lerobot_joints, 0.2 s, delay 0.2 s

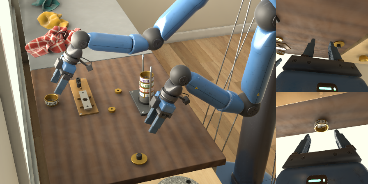R joints -4 42 64 -2 -75 3, 779 -175 86, 51 0 -86, -1 100 -1, 80. L joints -5 -1 128 -1 -100 2, 488 181 71, 46 -2 -89, 6 100 0, 46. Torso joints 686. Base. Camera 914 1334 1028, -26 -79 -55, -95 31 0
{"right_j1.pos": -4.0, "right_j2.pos": 41.9, "right_j3.pos": 64.3, "right_j4.pos": -2.1, "right_j5.pos": -75.4, "right_j6.pos": 3.2, "right_grip.pos": 85, "left_j1.pos": -5.5, "left_j2.pos": -0.8, "left_j3.pos": 128.2, "left_j4.pos": -1.1, "left_j5.pos": -100.1, "left_j6.pos": 1.5, "left_grip.pos": 49, "t1.pos": 686.1, "forward.pos": 0.0, "left.pos": 0.0, "turn_left.pos": 0.0}

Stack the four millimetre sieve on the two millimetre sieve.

{"right_j1.pos": -4.3, "right_j2.pos": 43.7, "right_j3.pos": 59.4, "right_j4.pos": -3.2, "right_j5.pos": -71.3, "right_j6.pos": 5.4, "right_grip.pos": 85, "left_j1.pos": -5.4, "left_j2.pos": -0.8, "left_j3.pos": 128.1, "left_j4.pos": -1.1, "left_j5.pos": -100.1, "left_j6.pos": 1.5, "left_grip.pos": 49, "t1.pos": 686.1, "forward.pos": -0.2, "left.pos": 0.2, "turn_left.pos": 0.0}
